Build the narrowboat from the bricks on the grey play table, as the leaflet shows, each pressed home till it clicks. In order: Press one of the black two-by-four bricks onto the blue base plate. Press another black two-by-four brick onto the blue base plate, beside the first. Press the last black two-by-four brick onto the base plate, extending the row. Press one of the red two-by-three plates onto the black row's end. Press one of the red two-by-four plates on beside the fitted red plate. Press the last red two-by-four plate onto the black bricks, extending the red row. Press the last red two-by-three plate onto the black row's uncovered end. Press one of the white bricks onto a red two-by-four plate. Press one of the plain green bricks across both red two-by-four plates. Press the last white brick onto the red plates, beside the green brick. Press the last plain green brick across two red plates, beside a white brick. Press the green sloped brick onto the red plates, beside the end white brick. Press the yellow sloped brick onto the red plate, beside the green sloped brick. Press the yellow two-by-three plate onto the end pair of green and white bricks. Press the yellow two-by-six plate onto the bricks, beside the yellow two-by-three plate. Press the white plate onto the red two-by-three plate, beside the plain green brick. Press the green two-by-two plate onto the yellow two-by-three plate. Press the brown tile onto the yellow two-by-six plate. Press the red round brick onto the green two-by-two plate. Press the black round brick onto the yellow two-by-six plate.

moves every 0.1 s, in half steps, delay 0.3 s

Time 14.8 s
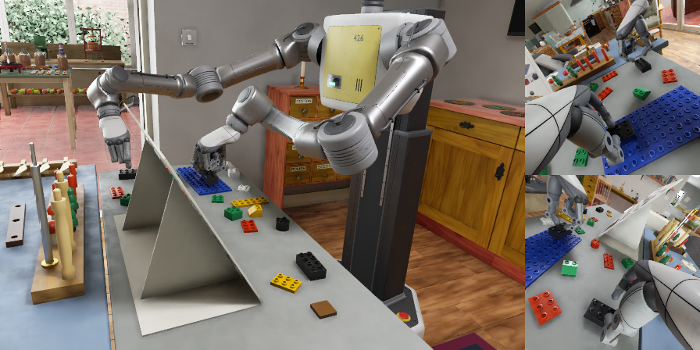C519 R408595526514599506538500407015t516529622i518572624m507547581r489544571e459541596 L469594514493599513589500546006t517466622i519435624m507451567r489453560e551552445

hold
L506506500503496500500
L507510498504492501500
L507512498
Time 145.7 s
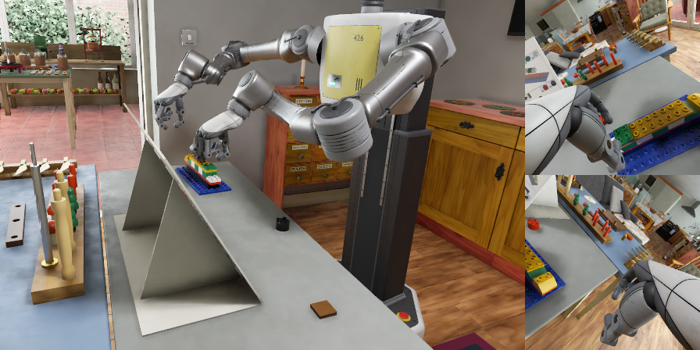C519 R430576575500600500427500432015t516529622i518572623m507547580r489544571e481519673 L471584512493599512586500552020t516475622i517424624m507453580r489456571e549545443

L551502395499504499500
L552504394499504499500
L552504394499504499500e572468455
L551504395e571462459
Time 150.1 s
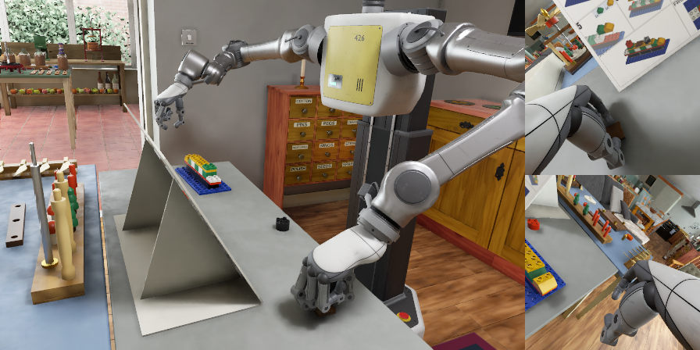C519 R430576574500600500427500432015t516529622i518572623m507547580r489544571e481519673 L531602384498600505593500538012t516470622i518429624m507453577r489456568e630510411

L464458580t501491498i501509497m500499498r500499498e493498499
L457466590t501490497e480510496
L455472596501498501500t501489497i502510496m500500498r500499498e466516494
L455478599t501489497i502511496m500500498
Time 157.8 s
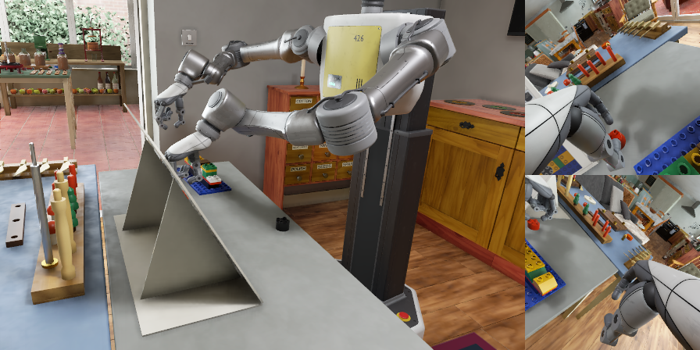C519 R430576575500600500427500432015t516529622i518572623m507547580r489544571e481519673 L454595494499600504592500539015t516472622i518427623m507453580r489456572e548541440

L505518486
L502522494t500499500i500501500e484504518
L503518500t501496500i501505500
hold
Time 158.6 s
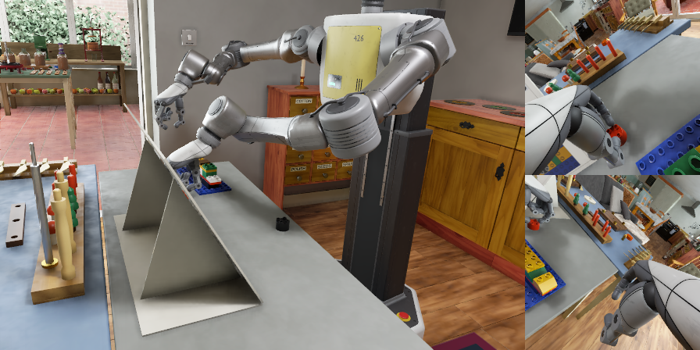C519 R430576575500600500427500432015t516529622i518572623m507547580r489544571e481519673 L454599492498600504592500539009t517468622i519432624m507453580r489456572e550542439

Lt500496499i500503499m500500499r500500499
Lt501491497i501507497m500500497r500500497
L503500500t501487496i502509495m500500496r500500497
L503486500t501487496r500500497
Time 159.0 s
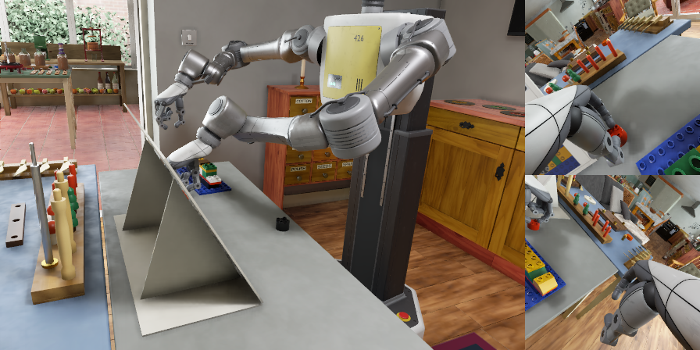C519 R430576575500600500427500432015t516529622i518572623m507547580r489544571e481519673 L454599491498600504592500539007t517468623i519435624m507453580r489456572e550542439

L503470500t501489497i502509496m500500497r500500497
L507448507t501491498i501508497m500500497r500500497
L514436515t501491497m500500497r500500497
L522430530500496500500t501491497i501509496m500500497r500499497e465466515
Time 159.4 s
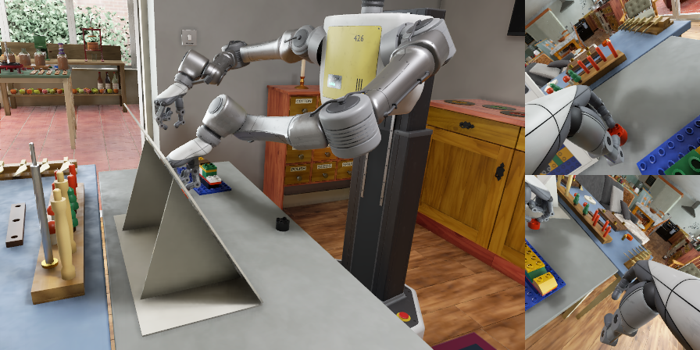C519 R430576575500600500427500432015t516529622i518572623m507547580r489544571e481519673 L454597492498600504592500539005t517466622i519435623m507453576r489456568e550542439

L531436544500494500500t501490496i502510495m500500497r500499497e459468522
L540448560500492500500t501489496i502511495m500500497r500499497
L548462572500492500500t501488495i502512494m500500497r500499497
L548480572500492500500t501488496m500499498
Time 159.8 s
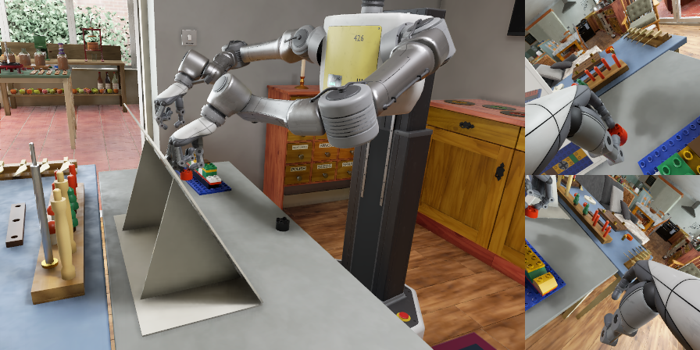C519 R430576575500600500427500432015t516529622i518572623m507547580r489544571e481518673 L457584496498600505592500540005t517465623i518435624m507453572r489456564e548537438

L543496563499492499500t501488496m500499498r500499499
L531510544t500488496m500499499
L517514523501498499500t500488496e471502536
L509514508t500488495e479502527
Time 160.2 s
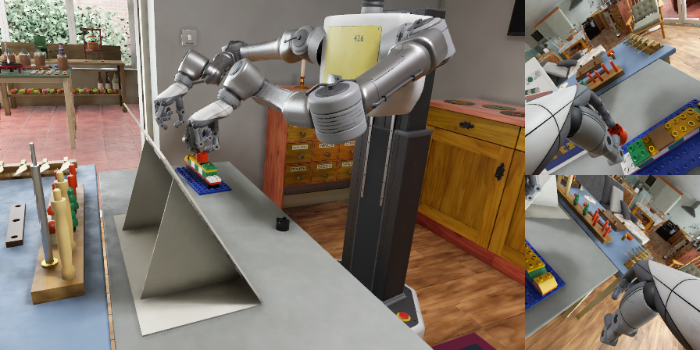C519 R430576575500600500427500432015t516529622i518572623m507547580r489544571e481519673 L466577510497600504589501545005t517465623i518435624m507452569r489454561e544536442

L504508501t500488495e480500525
Lt500488495
Lt500488496
Lt500488496
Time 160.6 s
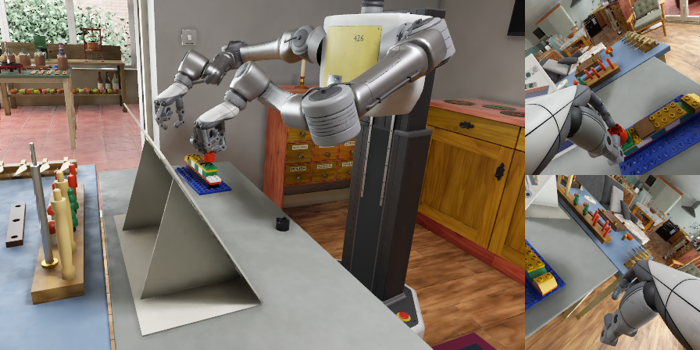C519 R430576575500600500427500432015t516529622i518572623m507547580r489544571e480519673 L469579515498600505588500547006t517465622i518435624m507452568r489454560e542538446

Lt500488496
L504502498t500488496
L504508498499494504500t500488496
L505514497498490506500t500488495
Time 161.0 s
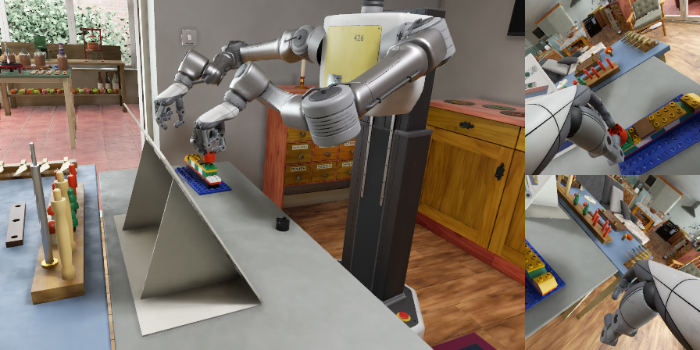C519 R430576575500600500427500432015t516529622i518572623m507547580r489544571e481519673 L469579515498600505588500547006t517465623i518435624m507452568r489454560e542538446

L505514497t500488495
L504510498499498501500t500488495
L503508500t500488496
L503508500t500489496
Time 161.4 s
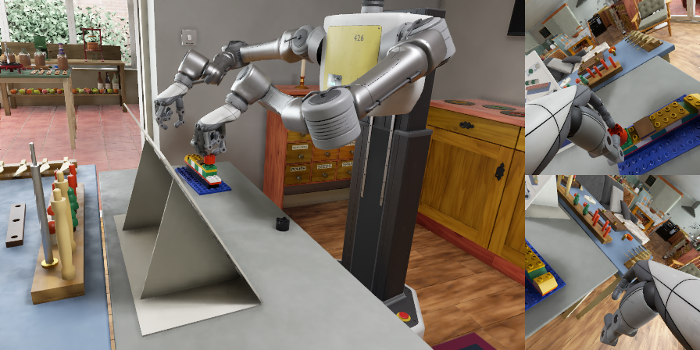C519 R430576575500600500427500432015t516529622i518572623m507547580r489544571e481519673 L470581515495600503586502551006t517465622i518435624m507452568r489454560e542540446

L504510498t500489496
L504516498t500491497i502509496
L504524498t500497499i501503499
L506530500500500500500t500500501i500500501
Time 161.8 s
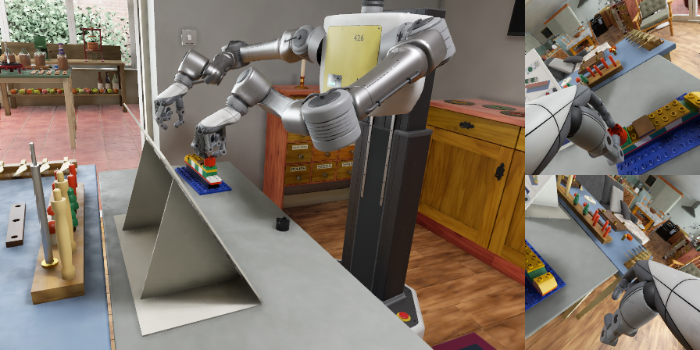C519 R430576575500600500427500432015t516529622i518572623m507547580r489544571e481519673 L470582515495600503586503551006t517465622i518435624m507452568r489454560e542541447

L506526500t500501501i500499501
L506524500
L503512500t499502501i499498501
L501502499t499505501i499496501
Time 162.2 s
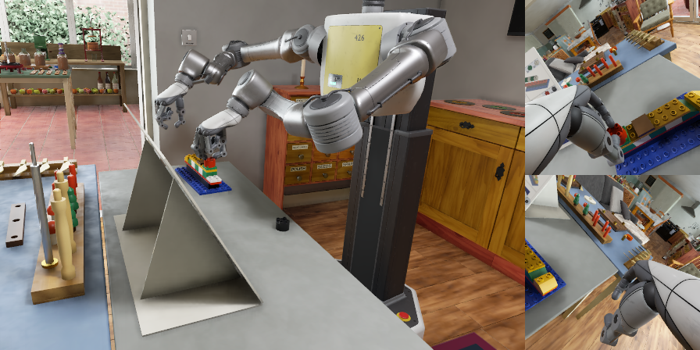C519 R430576575500600500427500432015t516529622i518572623m507547580r489544571e480519673 L470584515493600503586504551006t517466621i519434623m507452568r489454560e543542447

L501498499t499508501i499492501m500501504r500501503
L504496498t499509501i499491501m500501506r500501506
L504494498t499507501m500500506r500501506
L504492498t500501500i500499500m500500507r500501506e476486518
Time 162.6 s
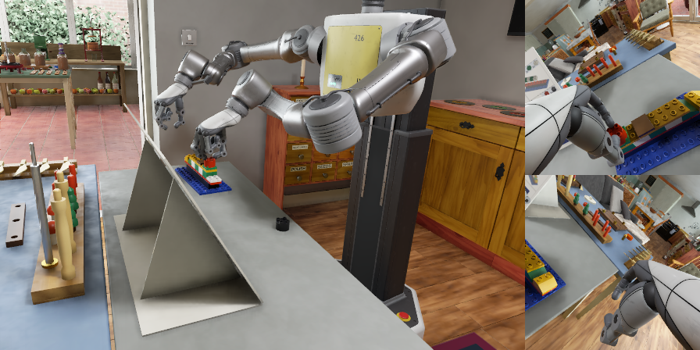C519 R430577575500600500427500432015t516529622i518572623m507547580r489544571e480519673 L469584515494600503586503551009t517468622i518432623m507452568r489454561e542542447

L503488500t500497500i500502500m500500506r500501505
L501484499
L501488499m500500502
hold
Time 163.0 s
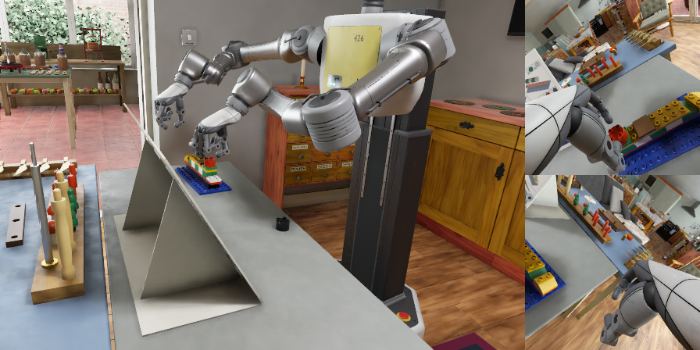C519 R430576575500600500427500432015t516529622i518572623m507547580r489544571e481519673 L470582515495600503586503551019t516474622i517425624m507453577r489456569e542541447

hold
hold
L511498488
L523494475501502501500
L538496454503504500500
